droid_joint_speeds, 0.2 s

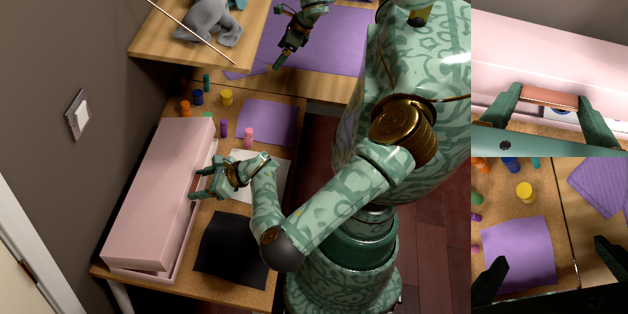R joints 76 86 -94 142 -153 77 -137, 358 -329 204, 42 0 -91, 1 -100 0, 110. L joints 55 44 -93 114 16 -84 120, 496 181 117, 83 1 -56, 1 -100 -1, 70. Torso joints 384. Base. Camera 246 886 1113, 13 -63 -76, -98 -22 2

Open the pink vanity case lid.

[0.00, 0.00, 0.00, 0.00, 0.00, 0.00, 0.00, 0.00, 0.05, 0.01, 0.04, 0.03, 0.12, -0.01, -0.07, 0.40, 0.000, 0.000, 0.000, 0.00]
